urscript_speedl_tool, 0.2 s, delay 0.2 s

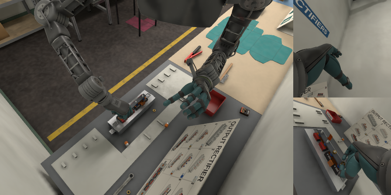R -97 735 419, 0 100 -2, 98 0 -20, 9, tips 15 29 108, 18 62 108, 6 43 74, -10 40 66. L 90 410 269, -82 15 -55, -27 75 61, 96, tips 15 12 123, 21 -106 124, 4 -106 125, -13 -107 122. Base. Camera 805, 2 81 58, 100 -3 0

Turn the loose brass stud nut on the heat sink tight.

speedl(in_tool([-0.069, -0.020, -0.002, 0.00, 0.00, 0.00]), a=5) # right
rq_move(239) # right
set_thumb([-0.005, -0.005, 0.002]) # right
set_index([0.000, 0.000, 0.000]) # right
set_middle([0.000, 0.000, 0.000]) # right
set_ring([0.000, 0.000, 0.000]) # right
speedl(in_tool([0.000, 0.000, 0.000, 0.00, 0.00, 0.00]), a=5) # left
rq_move(0) # left
set_thumb([0.000, 0.000, 0.000]) # left
set_index([0.000, 0.000, 0.000]) # left
set_middle([0.000, 0.000, 0.000]) # left
set_ring([0.000, 0.000, 0.000]) # left
set_base([0.000, 0.000, 0.00])
